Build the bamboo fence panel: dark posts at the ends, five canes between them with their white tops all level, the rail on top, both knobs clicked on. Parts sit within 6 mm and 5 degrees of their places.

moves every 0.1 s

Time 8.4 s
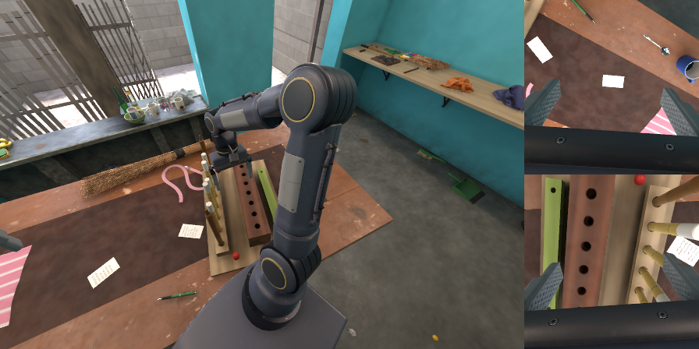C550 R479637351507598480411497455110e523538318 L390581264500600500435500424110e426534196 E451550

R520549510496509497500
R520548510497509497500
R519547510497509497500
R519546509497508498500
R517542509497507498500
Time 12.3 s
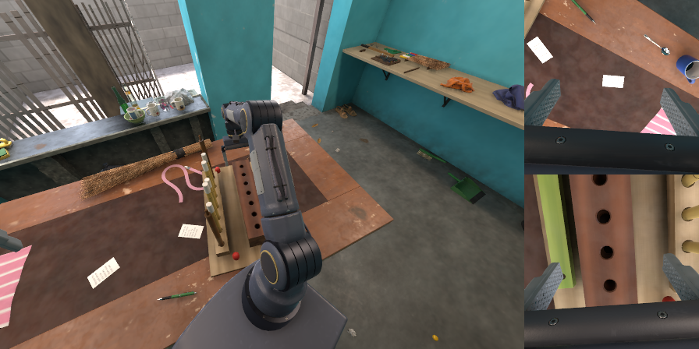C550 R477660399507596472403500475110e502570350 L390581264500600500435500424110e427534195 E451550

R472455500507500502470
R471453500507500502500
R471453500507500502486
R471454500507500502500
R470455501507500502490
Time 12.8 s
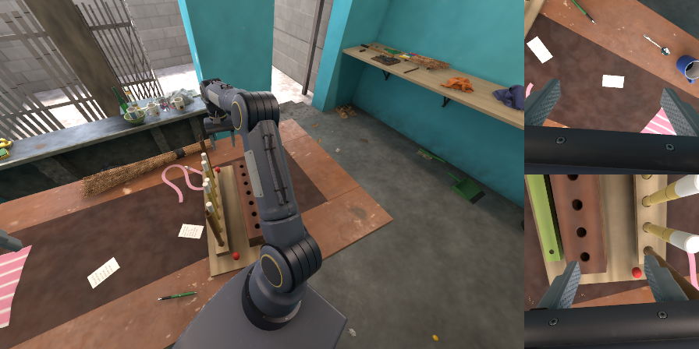C550 R461635400504599486403500475062e498561343 L390581264500600500435500424110e427534196 E451550

R470457502507500502500
R467459503507500502496
R463472505507500502500
R460486508507500502500
R468499508505500501500
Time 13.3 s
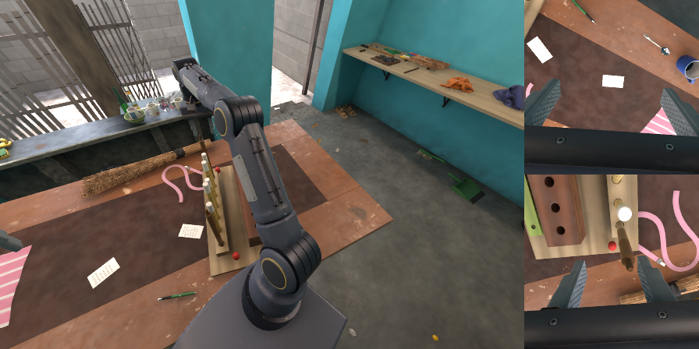C550 R442620403501600498403500475055e489562340 L390581264500600500435500424110e427534196 E451550

R478504506504500501500
R490504503
hold
hold
hold
hold
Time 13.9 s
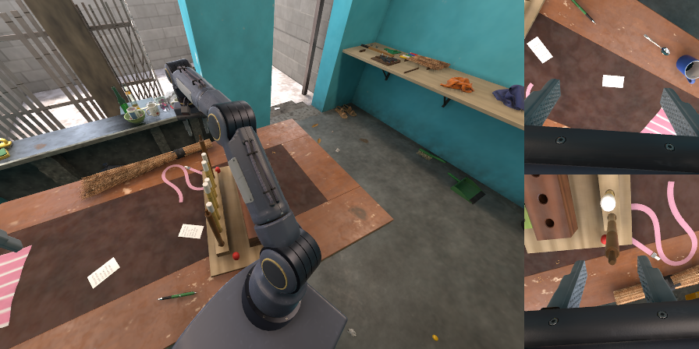C550 R438622404500600500403500475055e485566341 L390581264500600500435500424110e427534195 E451550

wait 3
R501499499
hold
hold
R501508499500500500496
R501518499500500500487
R501530499
R500535500500500500479
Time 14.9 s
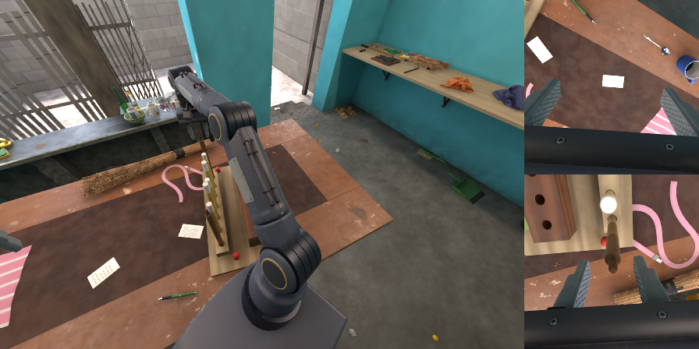C550 R438627404500600500403500475047e486566342 L390581264500600500435500424110e427534196 E451550

R500537499
R500532499500500500494
R501524499
R501517499
R501509499
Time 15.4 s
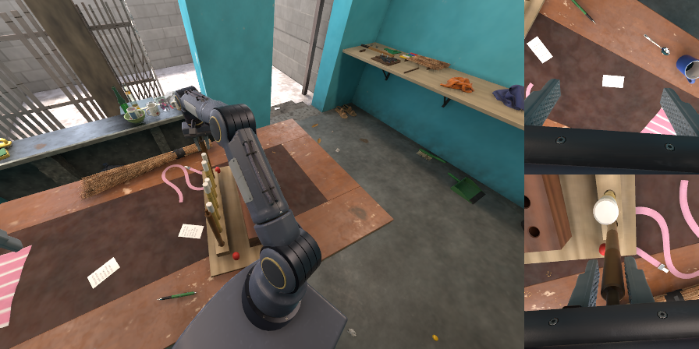C550 R438644405500600500403500475027e485569343 L390581264500600500435500424110e427534195 E451550

hold
hold
R500499499500500500473
hold
hold
hold
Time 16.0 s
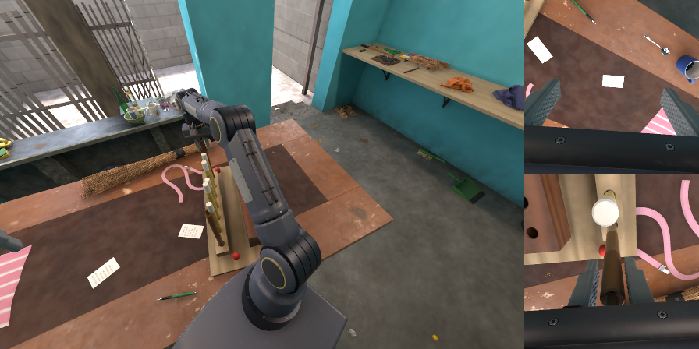C550 R438645405500600500403500475027e485569344 L390581264500600500435500424110e427534195 E451550

hold
hold
R501497499
R501489499
R501479499
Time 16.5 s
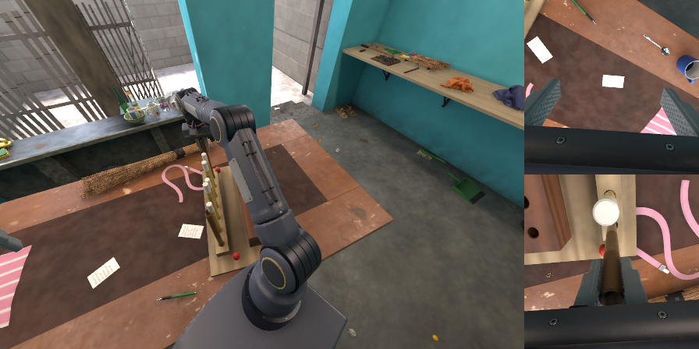C550 R438644405500600500403500475019e485569343 L390581264500600500435500424110e427534195 E451550

R500466499
R501458499
R501450499
R505450499
R517459503
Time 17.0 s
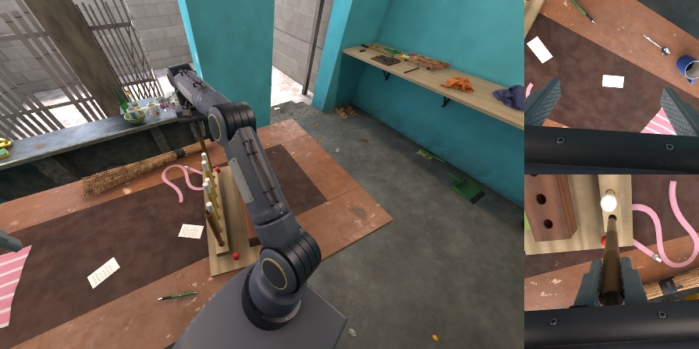C550 R439623405500600500403500475019e485566341 L390581264500600500435500424110e427534196 E451550

R532468507
R542482507
R544491504
R534497500
R524498499
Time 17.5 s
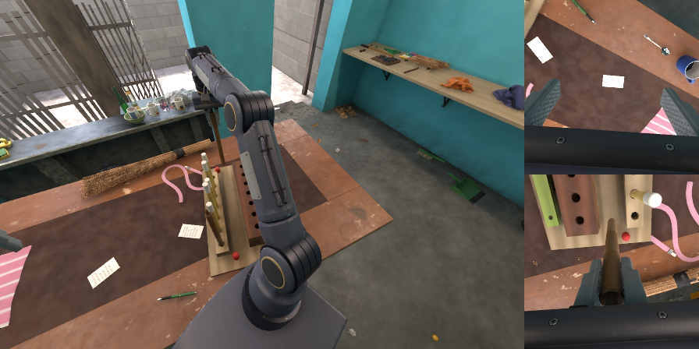C550 R457614408500600500403500475019e496558340 L390581264500600500435500424110e427534195 E451550

R512499498
hold
hold
hold
R510499502
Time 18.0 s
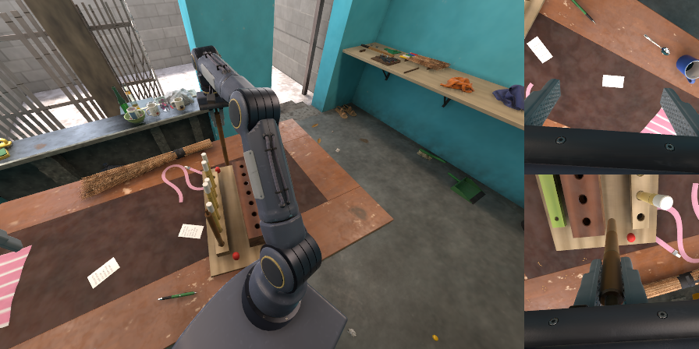C550 R460614407500600500403500475019e498557339 L390581264500600500435500424110e427534196 E451550

R522499505500499500500
R534499508
R538500508
R531506506
R519512504
